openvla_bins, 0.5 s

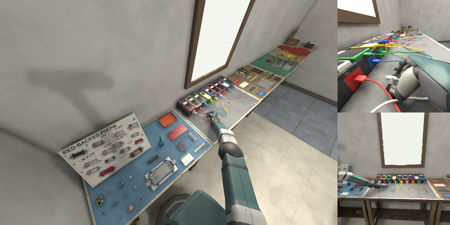R 372 11 1075, -38 -9 92, 86 -41 31, 1, tips 19 35 106, 20 57 108, 6 45 63. Base. Head 52 50. Camera 826, 0 -64 -76

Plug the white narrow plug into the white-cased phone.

114 106 100 115 127 117 0 127 123 132 127 132 132 128 128 127 128 128 128 128 128
